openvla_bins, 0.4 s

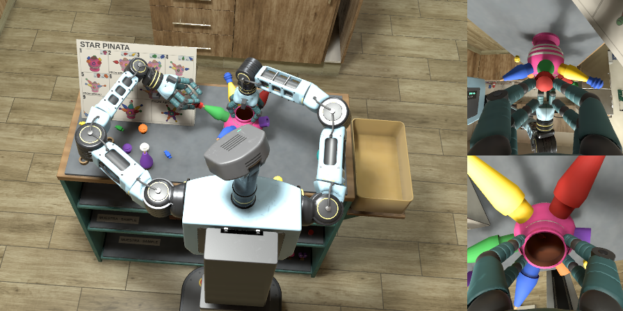R 39 -148 1897, -4 52 85, 97 23 -9, 53, tips 18 -35 131, 19 34 131, -19 34 131, -19 -35 131. L -133 -194 1873, 85 39 36, 16 -84 53, 23, tips 19 18 131, 19 -21 132, -19 -17 131, -19 19 131. Base. Camera 2566, 4 -52 -85

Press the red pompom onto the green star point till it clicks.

128 128 128 128 128 128 88 128 128 128 128 128 128 128 128 128 128 128 128 129 128 128 128 128 128 43 128 128 128 128 128 128 128 128 128 128 128 128 128 128 128
